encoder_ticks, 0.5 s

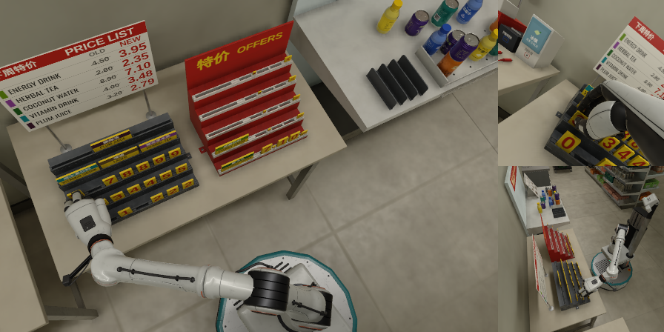R joints -45 25 84 -80 52 75, 699 424 90, 39 -2 -92, 92 -6 39, 12, tips 24 70 172, 30 104 178, 6 100 178, -13 47 95, -28 47 89. Torso joints 262. Base. Camera 223 278 1353, 24 -28 -93, -58 -81 9
1535,2332,3005,1133,2645,2896,12,24,70,172,30,104,178,6,100,178,-13,47,95,-28,47,89,262,0,0,2048

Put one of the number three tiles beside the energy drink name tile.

1536,2333,3015,1124,2637,2914,12,24,69,172,30,104,178,5,100,178,-13,46,95,-27,48,89,262,0,0,2048
